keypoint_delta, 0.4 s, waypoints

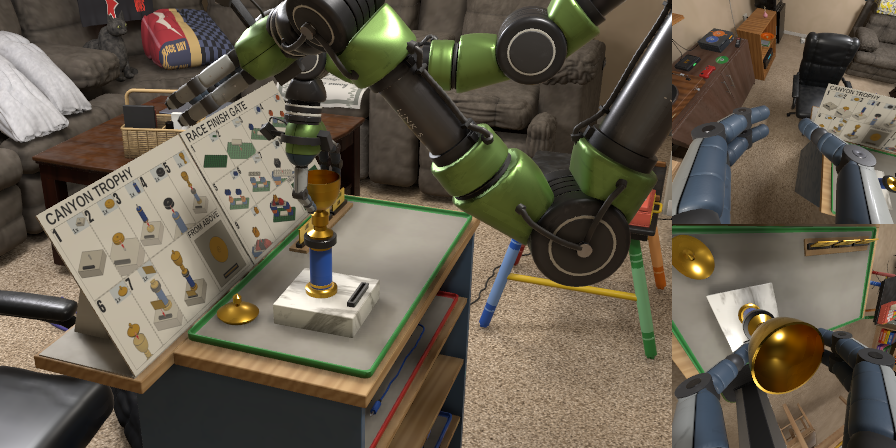R -32 569 1412, 19 91 38, 39 -42 82, 65, tips 0 -42 145, 12 41 147, -12 40 147. L -166 285 975, -80 57 17, 20 0 98, 32, tips 0 25 146, 12 -24 147, -12 -24 147. Base. Camera 1614, 0 41 91, 100 1 0

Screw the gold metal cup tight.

R475500526523493492574506400t500510499i500493499m500492499 L500500500499500496501500505t500500500i500499500m500500500 B500500500
